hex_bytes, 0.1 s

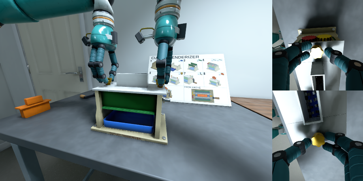R 74 32 260, -1 100 -1, 36 1 93, 23, tips 0 -21 145, 12 22 146, -12 17 145. L -97 31 308, -1 100 0, 36 0 93, 26, tips 0 22 146, 12 -19 147, -12 -23 147. Base. Head 29 14. Camera 187, 0 24 97, 100 0 0

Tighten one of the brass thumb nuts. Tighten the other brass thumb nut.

8008008007F280E586D8380083180B8007CF8068007B88188097FA7F78077FF585DAB8007B880080085A8018008527F5800800800800800
